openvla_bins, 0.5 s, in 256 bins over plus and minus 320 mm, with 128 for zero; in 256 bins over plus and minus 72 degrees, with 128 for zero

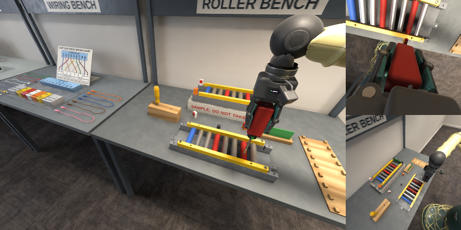R 265 22 436, 2 81 58, 90 24 -36, 42. Base. Camera 541, 0 -79 -61

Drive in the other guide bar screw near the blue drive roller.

77 115 145 128 128 128 72 128 128 128
